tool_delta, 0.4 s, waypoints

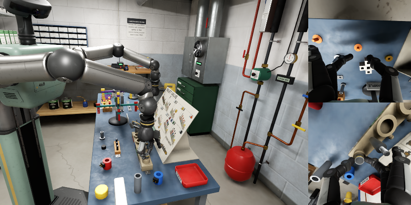R -12 490 662, 1 100 1, 51 -1 86, 22, tips 0 -21 144, 23 84 143, 0 18 146, -23 84 143. L 18 488 1268, -1 100 -1, 21 0 -98, 33, tips 0 27 145, 23 -100 131, 0 -24 146, -23 -100 131. Base. Camera 564, 2 35 94, 100 -5 0

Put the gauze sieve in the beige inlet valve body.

R500499490500500498510t500493500i500506497m500507500r500506497 L500500500500500500501t500501500i500497497m500500500r500497497 B500500500
